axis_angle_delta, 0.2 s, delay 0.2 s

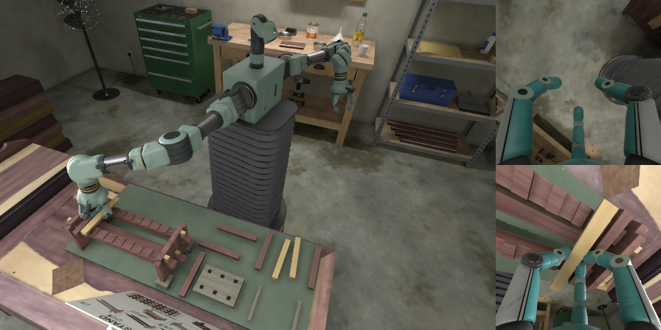R -161 -792 165, -16 -2 -99, -97 -17 16, 17, tips 0 -21 147, 11 10 143, -9 10 143. L 386 238 273, 26 -5 -97, -14 -99 2, 59, tips 0 37 146, 33 -19 147, -33 -19 147. Base. Camera 600 -1051 969, -37 64 -67, 85 52 3

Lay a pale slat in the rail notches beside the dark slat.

right position: 0.3 0.0 -1.0; rotation: 0.73 0.10 -0.67 0.6; gripper: 0.2; thumb: 0.0 0.8 -0.4; index: -0.1 -0.4 -0.1; middle: 0.2 -0.5 -0.2
left position: 0.0 0.0 0.0; rotation: 0.13 -0.99 0.00 0.1; gripper: 6.0; thumb: 0.0 0.0 0.0; index: 0.0 0.0 0.0; middle: 0.0 0.0 0.0
base: 0.0 0.0 0.0
